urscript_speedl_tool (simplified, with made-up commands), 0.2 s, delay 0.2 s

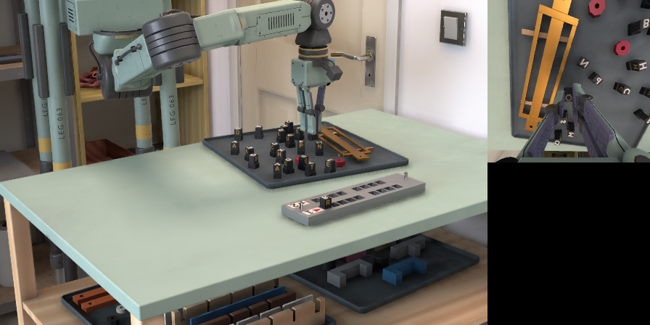R 143 476 1736, 0 100 0, -83 0 -56, 12. Base. Camera 534, -1 31 95, 100 2 0

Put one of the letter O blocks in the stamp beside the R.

speedl(in_tool([0.142, 0.087, -0.042, 0.00, 0.01, 0.65]), a=5)
rq_move(237)
set_base([0.000, 0.000, 0.00])
